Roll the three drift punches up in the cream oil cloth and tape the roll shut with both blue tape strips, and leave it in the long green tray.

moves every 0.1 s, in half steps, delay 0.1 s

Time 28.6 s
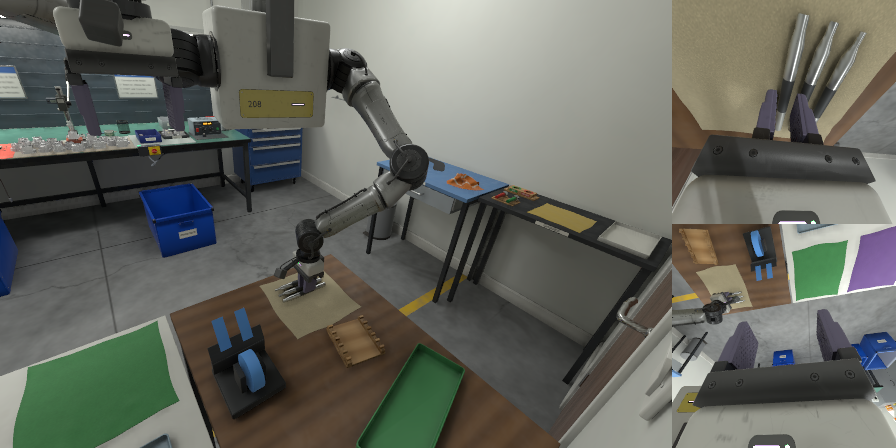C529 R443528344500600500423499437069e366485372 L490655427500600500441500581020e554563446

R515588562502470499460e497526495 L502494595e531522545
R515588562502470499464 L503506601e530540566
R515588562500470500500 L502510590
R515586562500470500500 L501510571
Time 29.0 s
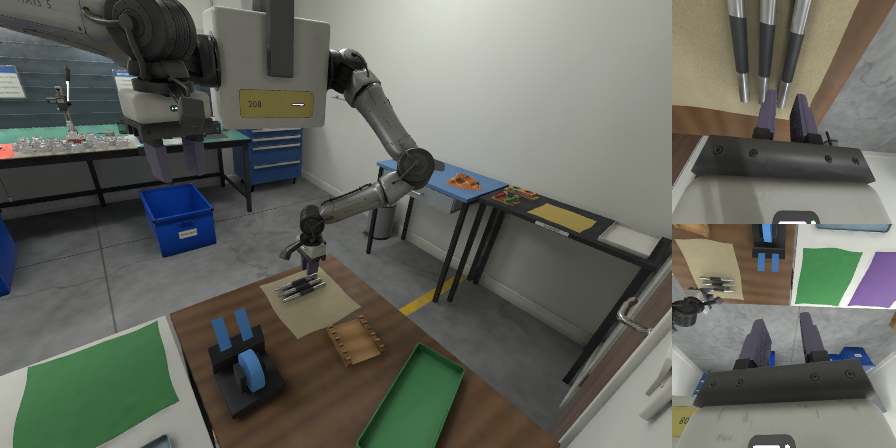C529 R446547358500600500439500421033e365491371 L491654447500600500441500580020e561567455

R514586560500470500500 L501506538
R514586560500470500500
R516586559502470499500e530530483
R514586560502470499500
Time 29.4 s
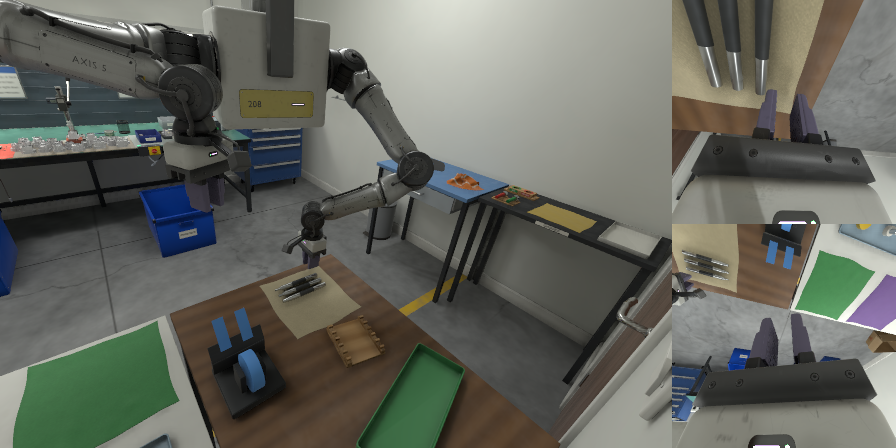C529 R449566371500600499458499409020e369498368 L491655454500600500441500580020e562570460

R515586562500470500500
R515586562500470500500
R515586562500470500500
R515586562500470500500e556550486
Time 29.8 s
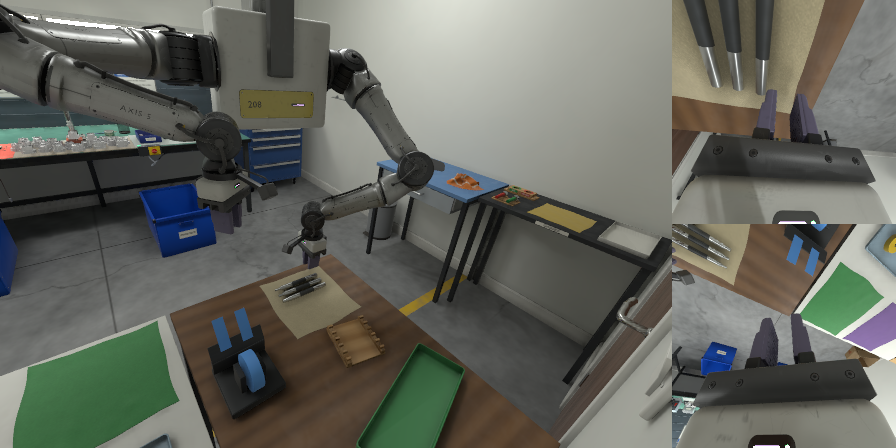C529 R452585384500600500480500402020e378506364 L491655454500600500441500580020e562570460

R515586562500470500500e558554487
R515586562500470500500e560558491
R514586560500472500500e563562496
R516588559500470500500
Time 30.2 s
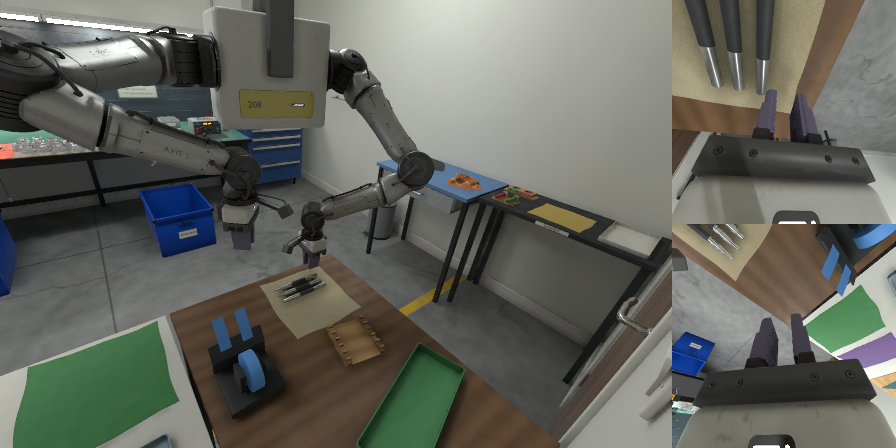C529 R455603397500600500502500400020e390518361 L491655453500600500441500580020e562570460

R517588561500470500500
R515586562502470499500
R515584562502470499500e546584522
R514586560500470500500e539592530
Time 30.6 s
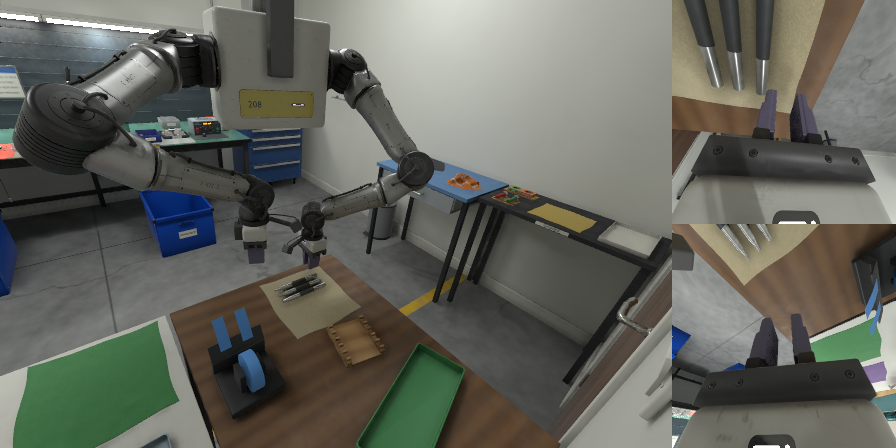C529 R459624412500600500527500404020e406538364 L491655453500600500441500580020e562570460

R514586560499470498500
R515586562499470498500e537584540
R515586562500470500500e532586547
R514584560500472500500e533578549
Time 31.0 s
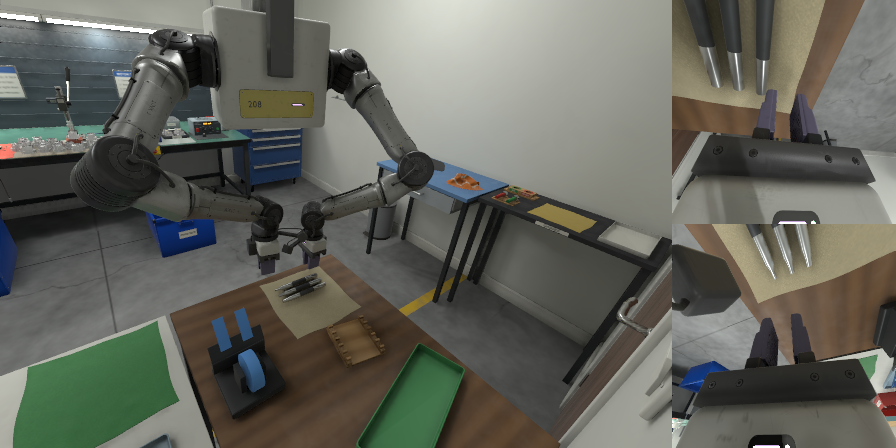C529 R462641423500600500545500411020e412552369 L491655453500600500441500580020e562570460

R512572552500476500500e518570547
R510556539500480500500e509556540
R504532522500488500500
hold
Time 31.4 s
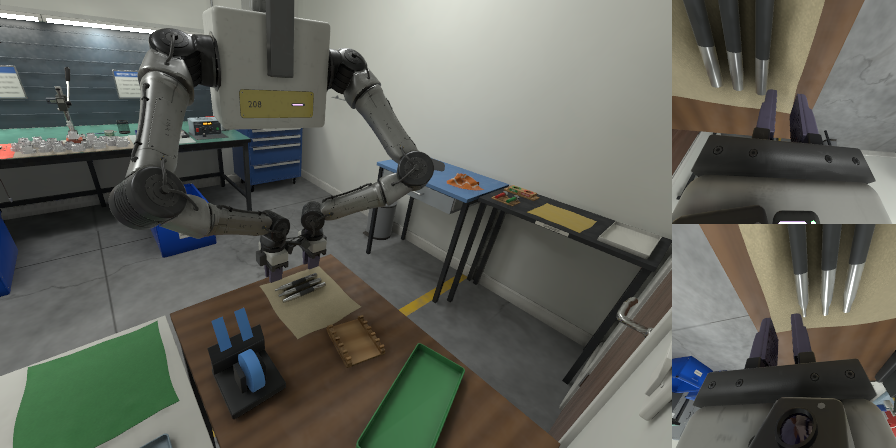C529 R464655433500600500559500420020e417567379 L491655454500600500441500580020e562570460

hold
hold
hold
R500500500
R500504500500500500503 L500502500500500500503
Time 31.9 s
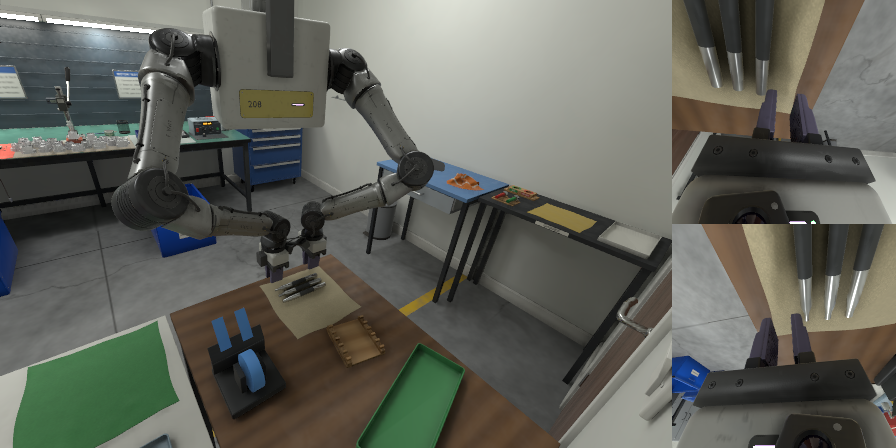C529 R464655434500600500560500420020e417569380 L491655454500600500441500580020e562570460

R499518498 L500516500
R500530500 L500530500e493520517
R498530501 L500532500e494524523
R499524503 L500524500e495520522
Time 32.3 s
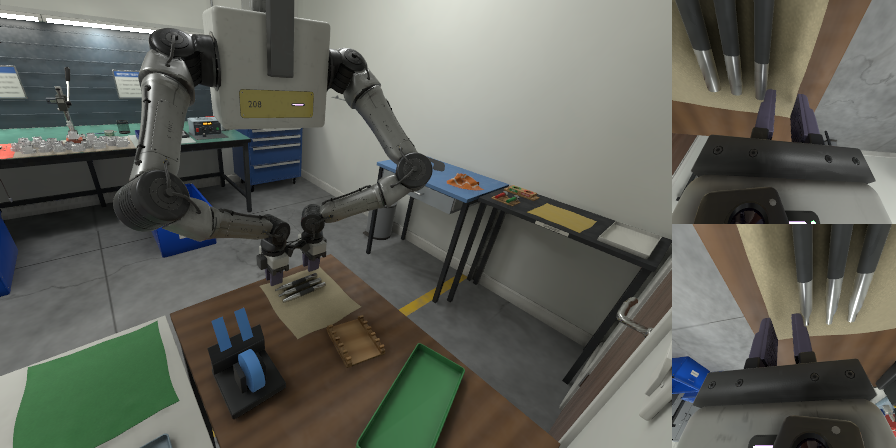C529 R464660433500600500560500420023e417571382 L491659453500600500441500580023e561573463

R500518500 L500518500e495514513
R501514497 L500514500
R500508500
L500504500
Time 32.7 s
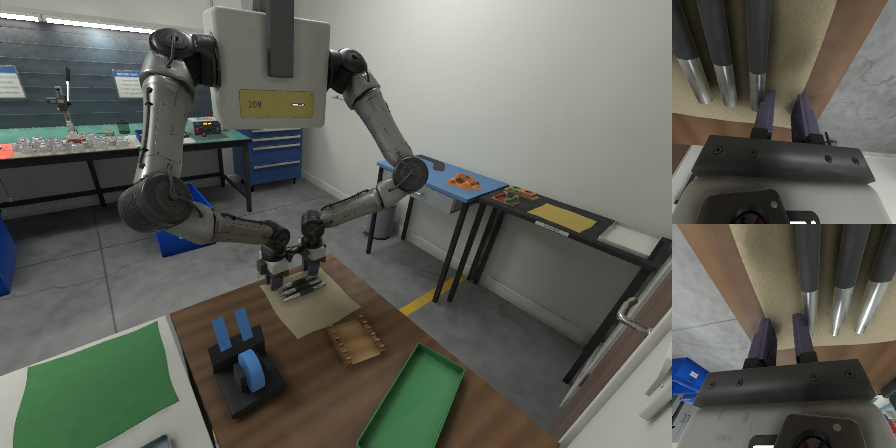C529 R464663433500600500560500420023e417572383 L491663454500600500441500581023e560575465

hold
hold
L500506500
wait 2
R500504500500502500490 L500506500500500500490
R500504500500502500490 L500506500500500500490
R500504500500500500490 L500506500500500500490
R498504501500500500490
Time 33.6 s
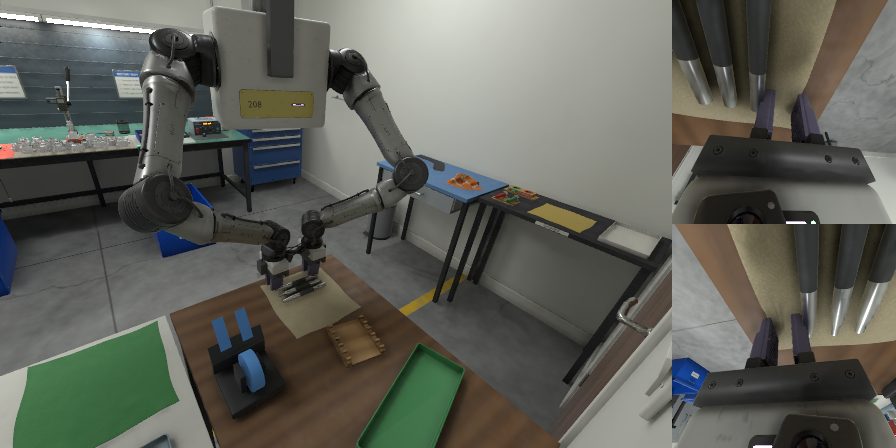C529 R464663433500600500560500420013e417572383 L491663454500600500441500581023e560575465

R497504499500500500493
R497504499500500500495 L500506500500500500491
L501506502500500500493
hold
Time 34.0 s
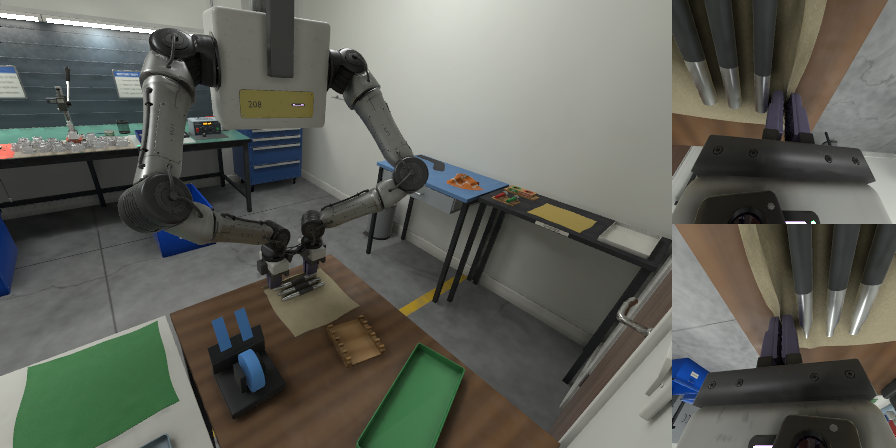C529 R464663433500600500560500420002e417572383 L491663453500600500441500581005e560575465

hold
hold
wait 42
R499494498504500503500 L502496499504500503500
R502482495508500507500 L505484496507500505500
